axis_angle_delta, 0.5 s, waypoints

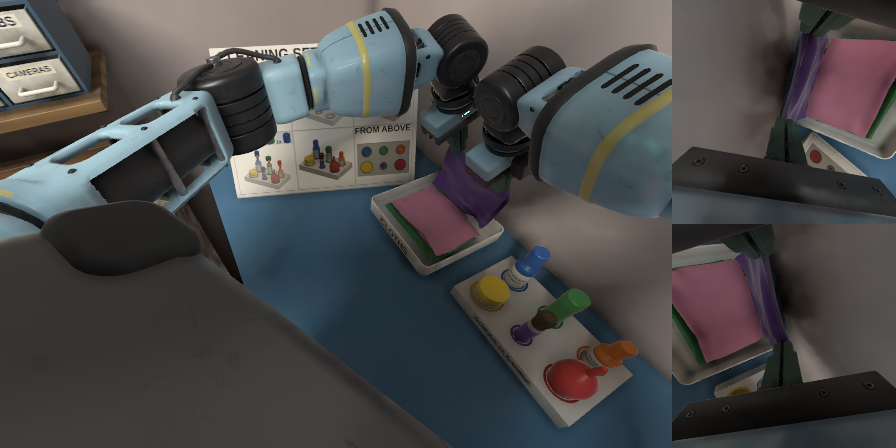R 661 29 119, 37 -19 -91, 81 -42 42, 2. L 716 131 121, 38 -19 -90, -80 42 -43, 2. Base. Head 36 52. Camera 189 44 483, 50 36 -79, 59 -81 0

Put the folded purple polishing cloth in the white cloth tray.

right position: -6.1 3.1 -5.8; rotation: -0.47 -0.88 0.03 5.6; gripper: 0.0
left position: -6.1 3.1 -5.9; rotation: -0.46 -0.89 0.01 5.3; gripper: 0.0
base: 0.0 0.0 0.0
head: -0.1 0.0
